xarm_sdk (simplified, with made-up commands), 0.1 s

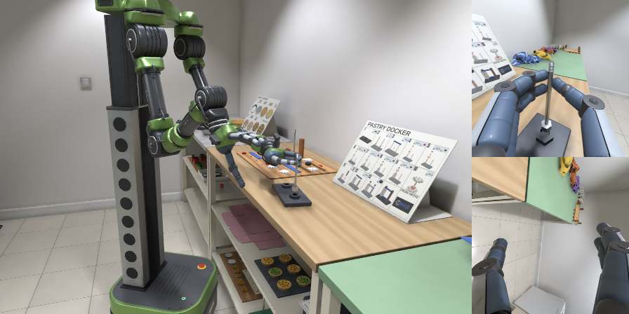R 533 -537 226, 74 -50 -45, 37 -25 89, 126, tips 0 -75 146, 12 74 147, -12 74 147. L 644 -239 154, 73 -68 1, -68 -73 0, 4, tips 0 10 146, 12 -11 147, -12 -11 146. Base. Camera 691 -1395 482, -22 94 -26, 97 23 1
right.set_servo_cartesian([533.0, -537.3, 226.4, 116.9, 0.1, 55.6])
right.set_gripper_position(850)
right.move_thumb(0.0, -74.9, 145.6)
right.move_index(11.5, 73.7, 146.7)
right.move_middle(-11.5, 73.7, 146.7)
left.set_servo_cartesian([644.4, -238.6, 153.6, 19.2, -89.7, 117.9])
left.set_gripper_position(24)
left.move_thumb(0.0, 9.8, 146.1)
left.move_index(11.5, -11.1, 146.6)
left.move_middle(-11.5, -10.6, 146.4)
base.move(0.0, 0.0, 0.0)

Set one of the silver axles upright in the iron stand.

right.set_servo_cartesian([532.9, -537.1, 226.7, 116.9, 0.1, 55.6])
right.move_index(11.5, 73.6, 146.8)
right.move_middle(-11.5, 73.6, 146.8)
left.set_servo_cartesian([643.6, -239.0, 151.4, -81.8, -89.6, 218.4])
left.set_gripper_position(3)
left.move_thumb(0.0, 3.0, 142.6)
left.move_index(11.5, -4.8, 144.0)
left.move_middle(-11.5, -4.2, 143.9)
base.move(0.1, 0.1, 0.0)
